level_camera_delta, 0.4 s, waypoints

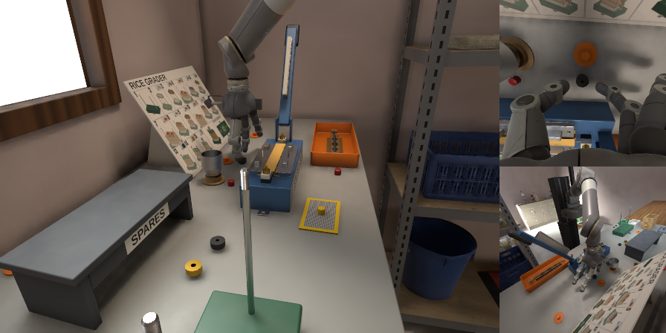R -36 309 864, 0 100 0, 24 0 97, 47, tips 0 -37 175, 30 124 158, 0 34 178, -30 125 157. Base. Camera 356, -2 39 92, 100 4 0

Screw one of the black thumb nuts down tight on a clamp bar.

R500508500500500500491t500507500i500502499m500492500r500500500 B500500500
